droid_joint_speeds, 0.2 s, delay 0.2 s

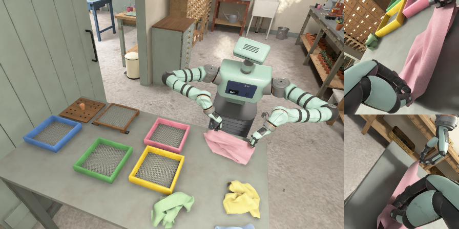R joints 94 72 -66 117 119 -63 5, 501 -100 68, 1 -1 -100, 24 97 0, 0, tips 13 34 103, 19 45 105, 3 47 105. L joints 93 71 -64 117 95 -68 49, 553 117 69, 1 0 -100, -74 67 -1, 0, tips 13 -37 102, 18 -47 105, 3 -45 104. Torso joints 110. Base. Camera 1404 -91 858, -74 -22 -63, -32 94 4

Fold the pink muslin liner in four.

[0.25, 0.01, 0.01, -0.17, -0.03, -0.11, 0.38, 1.00, 0.000, 0.000, 0.000, 0.000, 0.000, 0.000, 0.000, 0.000, 0.000, 0.22, 0.03, 0.08, -0.10, 0.26, -0.15, -0.05, 1.00, 0.000, 0.000, 0.000, 0.000, 0.000, 0.000, 0.000, 0.000, 0.000, 0.000, 0.000, 0.000, 0.00]
